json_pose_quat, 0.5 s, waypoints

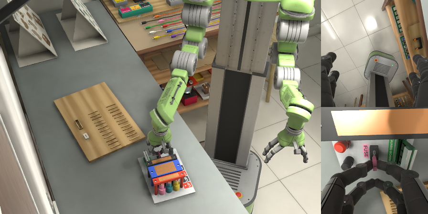R 531 -231 70, -17 -13 -98, 60 -80 0, 0, tips 18 -7 146, 18 9 146, -18 5 145, -18 -5 145. L 491 274 160, 0 0 -100, 31 -95 0, 126, tips 18 74 147, 18 -74 147, -18 -74 147, -18 74 147. Base. Camera 1603 145 1415, -68 -23 -70, -31 95 -1
{"right": {"position": [0.531, -0.231, 0.070], "rotation": [0.036, 0.944, 0.311, -0.103], "gripper": 0.000, "thumb": [0.018, -0.007, 0.146], "index": [0.018, 0.009, 0.146], "middle": [-0.018, 0.005, 0.145], "ring": [-0.018, -0.005, 0.145]}, "left": {"position": [0.491, 0.274, 0.160], "rotation": [0.001, 0.988, 0.156, -0.001], "gripper": 0.126, "thumb": [0.018, 0.074, 0.147], "index": [0.018, -0.074, 0.147], "middle": [-0.018, -0.074, 0.147], "ring": [-0.018, 0.074, 0.147]}, "base": [0.000, 0.000, 0.000]}

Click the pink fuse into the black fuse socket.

{"right": {"position": [0.533, -0.228, 0.067], "rotation": [0.035, 0.944, 0.312, -0.100], "thumb": [0.018, 0.020, 0.130], "index": [0.018, -0.028, 0.122], "middle": [-0.018, -0.027, 0.122], "ring": [-0.018, 0.028, 0.122]}}
